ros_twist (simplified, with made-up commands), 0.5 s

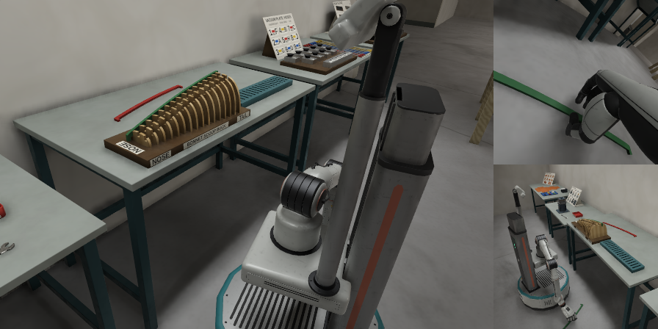R 27 -541 27, 1 -4 -100, 24 -97 4, 13, tips 24 42 155, 25 92 157, 9 62 105, -14 57 94, -30 56 85. Base. Camera -42 859 1381, 27 -81 -51, -93 -35 6

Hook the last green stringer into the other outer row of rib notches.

twist: {linear: {x: 0.003, y: -0.001, z: -0.018}, angular: {x: 0.01, y: 0.02, z: -0.02}}
gripper: {position: 0.013}
thumb: {thumb_x: 0.000, thumb_y: 0.000, thumb_z: 0.000}
index: {index_x: 0.000, index_y: 0.000, index_z: 0.000}
middle: {middle_x: 0.000, middle_y: 0.000, middle_z: 0.000}
ring: {ring_x: 0.000, ring_y: 0.000, ring_z: 0.000}
little: {little_x: 0.000, little_y: 0.000, little_z: 0.000}
cmd_vel: {linear: {x: 0.000, y: 0.000}, angular: {z: 0.000}}
